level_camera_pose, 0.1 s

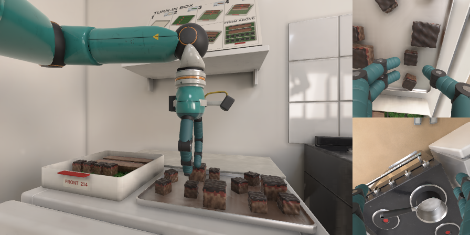R 351 -161 -35, 0 100 0, -69 0 72, 126, tips 0 -75 146, 12 74 147, -12 74 147. L 27 89 342, 0 100 0, -24 0 -97, 33, tips 0 26 146, 12 -24 146, -12 -24 146. Base. Head 46 0. Camera 1008, 0 0 100, 100 0 0
R588460241500600500431500572126t500500500i500500500m500500500 L507522335500600500476500403033t500500500i500500500m500500500 B500500500 E500500

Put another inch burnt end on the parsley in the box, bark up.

L507524335500600500475500403033
